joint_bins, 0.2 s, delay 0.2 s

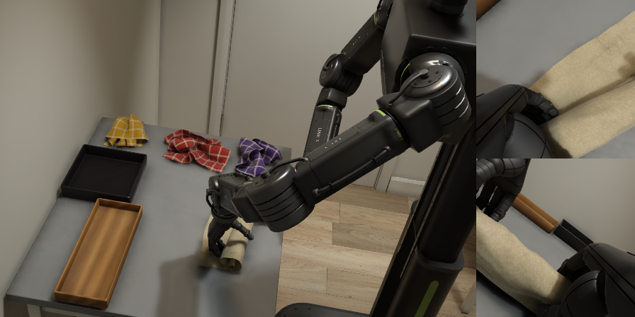R joints 22 23 -96 85 -43 -65 117, 362 -30 26, 34 12 -93, 94 1 35, 13, tips 13 24 104, 18 51 105, 3 50 105, -11 48 103, -23 47 92. L joints 55 28 -108 80 65 -50 69, 375 96 43, -63 -12 -77, -77 0 64, 68, tips 12 1 104, 18 -80 106, 4 -79 105, -11 -80 102, -23 -79 90. Torso joints 913. Base. Camera 336 1093 1111, 5 -78 -63, -98 -15 11

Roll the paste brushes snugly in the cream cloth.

128 128 128 128 128 128 128 0 128 128 128 128 128 128 128 128 128 128 128 128 128 128 128 119 134 130 143 79 123 159 222 128 128 128 128 128 128 128 128 128 128 128 128 128 128 128 128 128 128 128
